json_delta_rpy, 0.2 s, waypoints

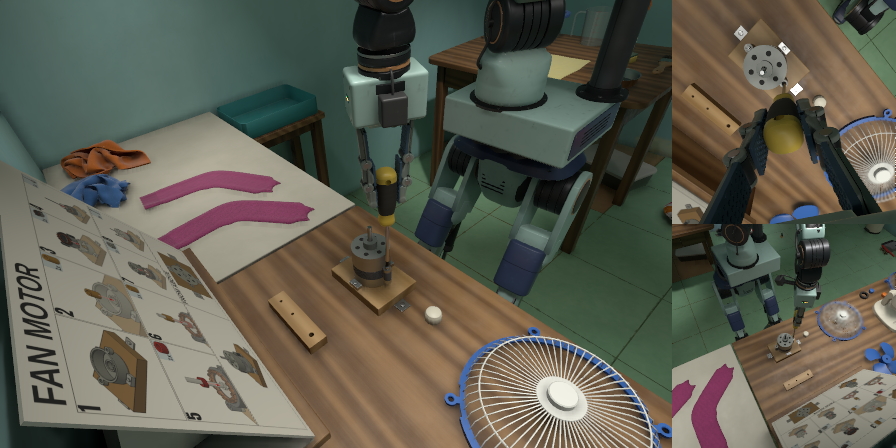R 438 43 1004, -2 -2 -100, -85 53 0, 31. Base. Camera 789 385 1338, -46 -63 -63, -76 65 -10

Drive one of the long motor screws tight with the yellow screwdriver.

{"arm": {"position": {"x": -0.4, "y": -0.6, "z": -2.0}, "rotation": {"roll": 0.1, "pitch": -0.1, "yaw": -0.4}, "grip": 0.15}}
